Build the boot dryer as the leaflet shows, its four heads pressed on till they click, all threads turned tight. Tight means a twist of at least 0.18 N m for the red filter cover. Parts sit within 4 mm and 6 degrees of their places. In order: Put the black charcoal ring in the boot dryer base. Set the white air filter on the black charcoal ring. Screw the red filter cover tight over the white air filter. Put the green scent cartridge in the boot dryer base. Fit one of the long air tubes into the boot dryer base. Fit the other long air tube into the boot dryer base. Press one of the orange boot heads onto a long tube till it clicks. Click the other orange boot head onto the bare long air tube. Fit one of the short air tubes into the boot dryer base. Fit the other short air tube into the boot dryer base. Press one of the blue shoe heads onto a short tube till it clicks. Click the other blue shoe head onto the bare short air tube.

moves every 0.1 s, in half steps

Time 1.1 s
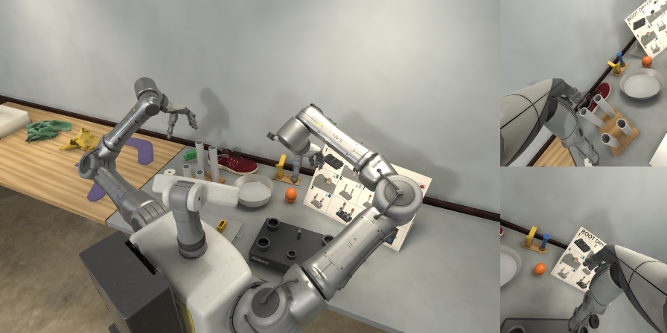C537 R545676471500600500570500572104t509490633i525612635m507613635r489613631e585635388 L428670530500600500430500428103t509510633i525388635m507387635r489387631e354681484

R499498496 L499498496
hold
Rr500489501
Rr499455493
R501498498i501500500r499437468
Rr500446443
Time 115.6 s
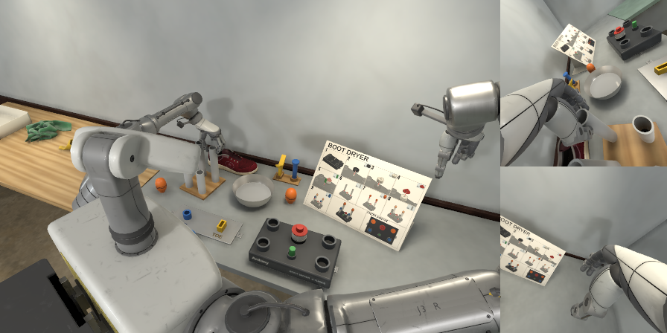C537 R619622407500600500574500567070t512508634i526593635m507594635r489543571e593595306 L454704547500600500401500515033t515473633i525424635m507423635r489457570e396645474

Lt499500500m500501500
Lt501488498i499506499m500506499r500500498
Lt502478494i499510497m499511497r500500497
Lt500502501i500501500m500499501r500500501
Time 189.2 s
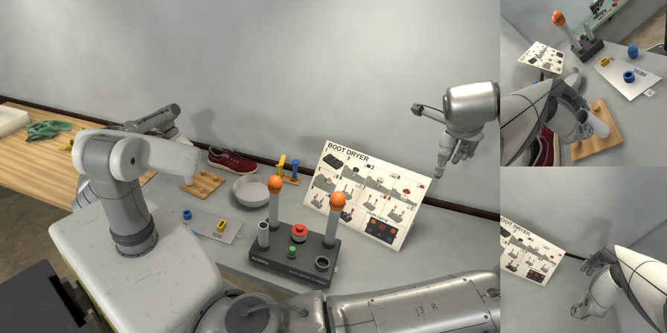C537 R619622407500600500574500567070t512508634i526593635m507594635r489543571e593596306 L424717537500600500410500545028t515471634i526428635m506427635r489455561e382645470

L508440484t501477493
L520436472500498500500t501477493
L532436455500496500500t501477493
L544434438t501477493
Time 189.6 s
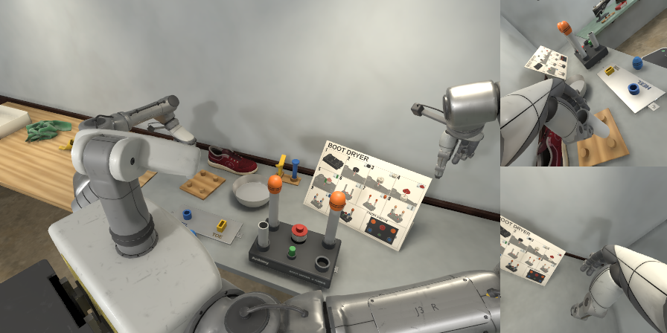C537 R619622407500600500574500567070t512508634i526593635m507594635r489543571e593596306 L428704532500600500410500543028t515471634i526428635m506427635r489453560e373636468

L552438425500498498500t501477493
L557442422500496498500t501477493
L561448421t501477493
L564452418498496499500t501477493e485464489
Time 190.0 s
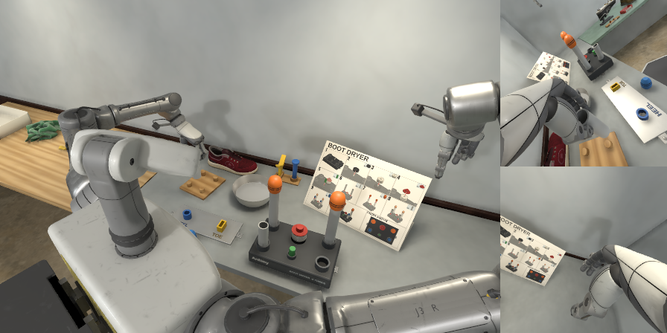C537 R619622407500600500574500567070t512508634i526593635m507594635r489543571e593596306 L440692516500600501409499541028t515471634i526428635m506427635r489453560e364626463

L564456418498496499500t501477493e489466490
L564458418500496498500t501477493
L566460416500496498500t501477493
L568462415500496498500t501477493
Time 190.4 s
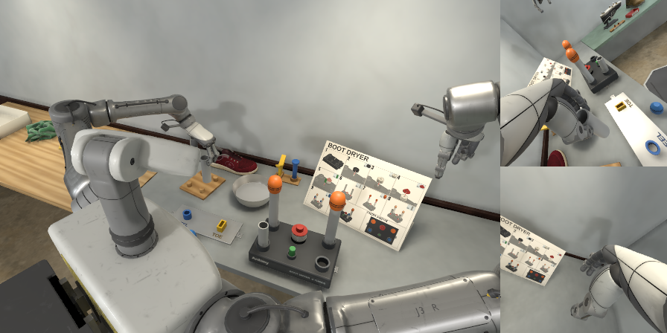C537 R619622407500600500574500567070t512508634i526593635m507594635r489543571e593596306 L455683498500600500407499538028t515471634i526428635m506427635r489453560e362619461

L568466417500496498500t500477493
L571468419500496498500t500477493
L571470419500496498500t500477493m501511496
L573474420500496498500t500477493e534514522
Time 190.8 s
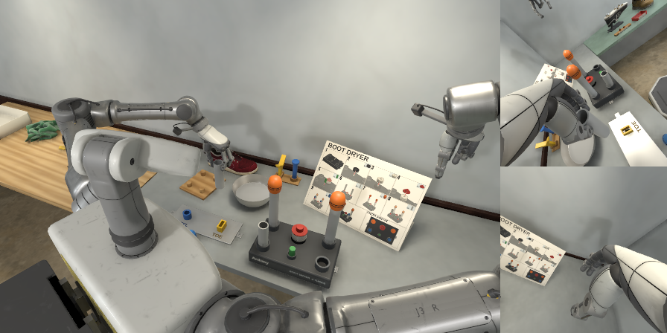C537 R619622407500600500574500567070t512508634i526593635m507594635r489543571e593595306 L470677481500600501406499535028t515471634i526428635m506427635r489453560e365619463

L575478420500496498500t500477493e546520528
L575480420498496499500t500477493e557524531
L575484422498496499500t500477493
L578488423500494498500t500477493
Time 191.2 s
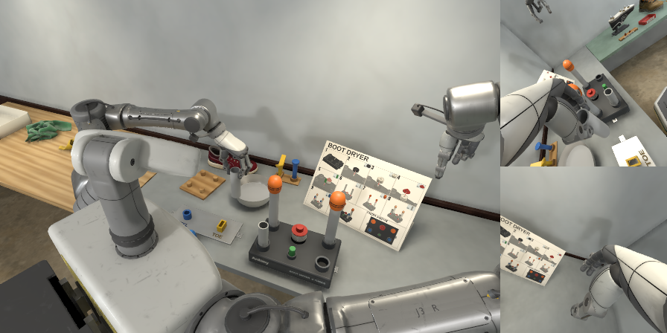C537 R619622407500600500574500567070t512508634i526593635m507594635r489543571e593596306 L487673464500600500405500532028t515471634i526428635m508426635r489453560e376623469

L580492425t500477493
L583496426500496498500t500477493
L583502428500494498500t500477493
L584506430500494498500t500477493
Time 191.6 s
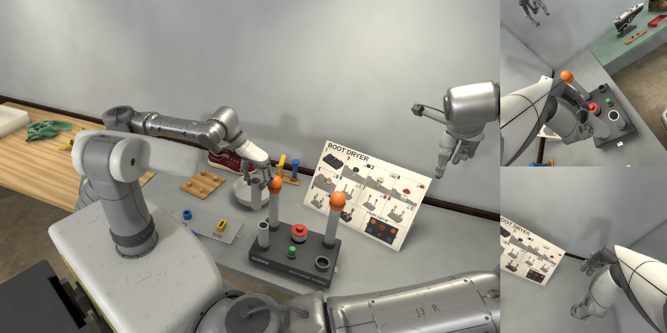C537 R619622407500600500574500567070t512508634i526593635m507594635r489543571e593596306 L505672448500600500404500528028t515471634i526428635m508426635r489453560e396632476

L585510436500494498500t500477493
L588516439500494500500t500477493
L589524443502494500500t500477493
L588530447501494498500t500477493
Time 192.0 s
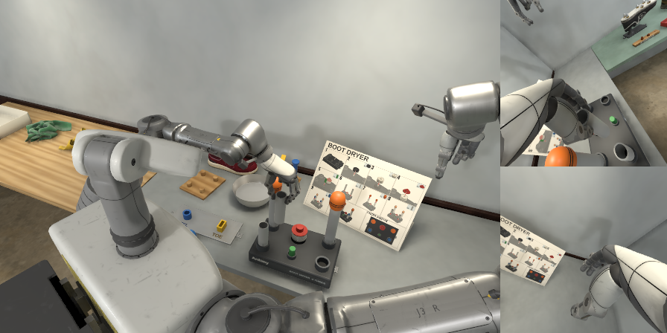C537 R619622407500600500574500567070t512508634i526593635m507594635r489543571e593596306 L525676435499600500403499524028t515471634i526428635m508426635r489453560e421641477

L586538450500494498500t500477493
L585544452500494498500t500477493
L582552455501494498500t500477493
L576558458501494498500t500477493
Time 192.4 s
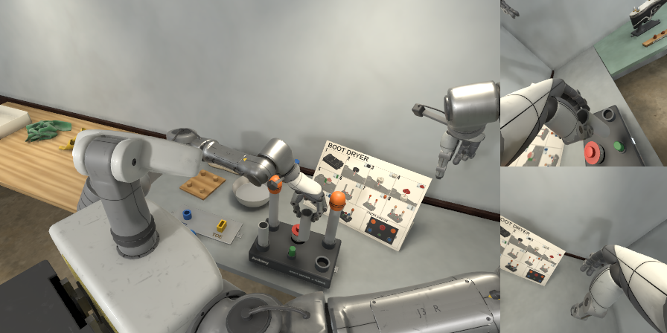C537 R619622407500600500574500567070t512508634i526593635m507594635r489543571e593595306 L544685424499600500402500519028t515471634i526428635m508426635r489453560e443650471

L565560461500494498500t501477493
L551556467500494498500t501477493
L536548472t501477493
L522536482501498498500t501477493e524522480
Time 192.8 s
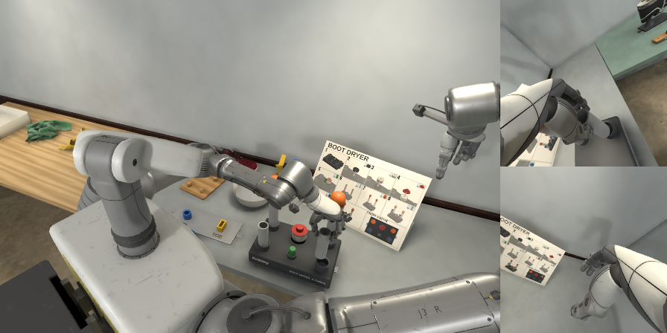C537 R619622407500600500574500567070t512508634i526593635m507594635r489543571e593595306 L557697416500600500401500516028t515471634i526428635m508426635r489453560e455659463

L510522491t501477493
L501510498500498500500t501477493
Lt501477493
Lt501477493
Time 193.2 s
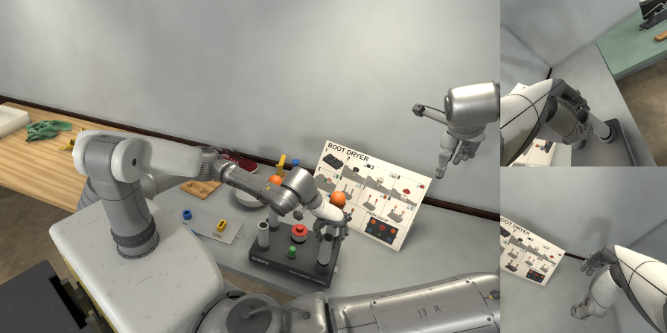C537 R619622407500600500574500567070t512508634i526593635m507594635r489543571e593595306 L558701415500600500401500515028t515471634i526428635m508426635r489453560e456661462

Lt501477493
Lt501477493
Lt501477493
Lt501477493
Lt501477493
L494498501t501477493
Lt501477493
Lt501477493
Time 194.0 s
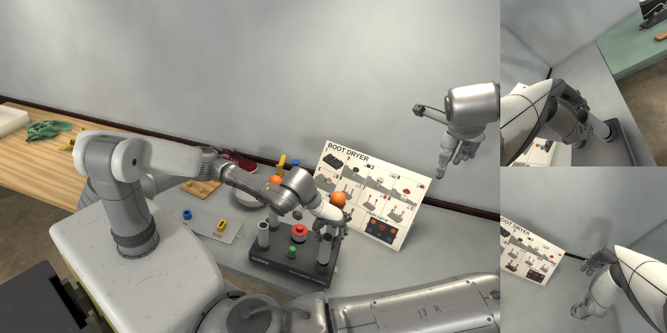C537 R619622407500600500574500567070t512508634i526593635m507594635r489543571e593595306 L558701415500600500401500515028t515471634i526428635m508426635r489453560e456661462

L496498501t501477493
Lt501477493
Lt501477493
L498500500t501477493
L498502500501500498500t501477493
L498506500t501477493
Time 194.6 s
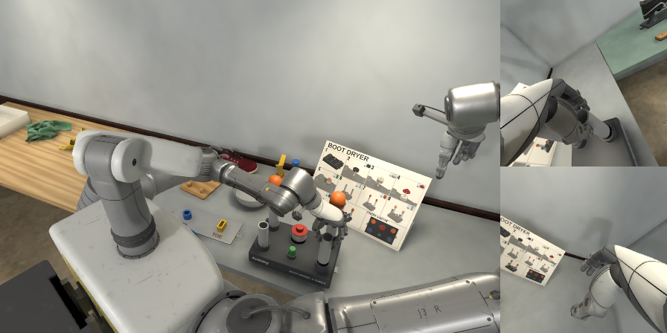C537 R619622407500600500574500567070t512508634i526593635m507594635r489543571e593595306 L558701415501600501401501515028t515471634i526428635m508426635r489453560e456661462

L496510499t501477493
L496512499t501477493
L498514499t501477493
L498516500t501477493
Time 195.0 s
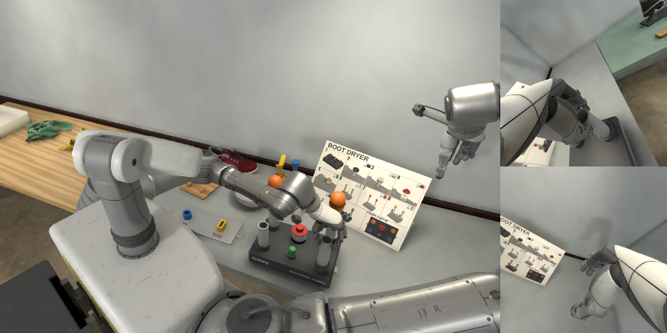C537 R619622407500600500574500567070t512508634i526593635m507594635r489543571e593595306 L558705415501600501401501515028t515471634i526428635m508426635r489453560e455663461

L498518500t501477493
L496518499t501477493
L496518499t501477493
L498516500t501477493
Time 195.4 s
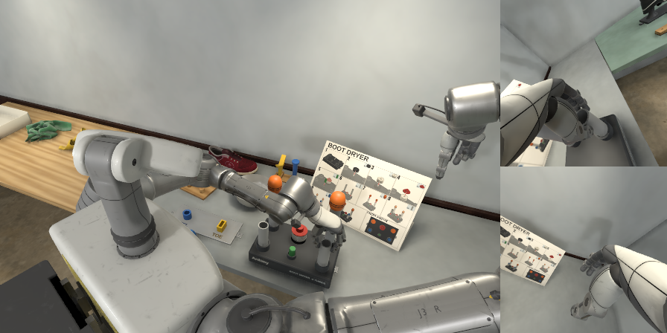C537 R619622407500600500574500567070t512508634i526593635m507594635r489543571e593595306 L558709415501600501401501515028t515471634i526428635m508426635r489453560e454666460

L498512500t501477493
L498506499t501477493
Lt501477493
Lt501477493
Lt501477493
Lt501479494i498510497m499510496
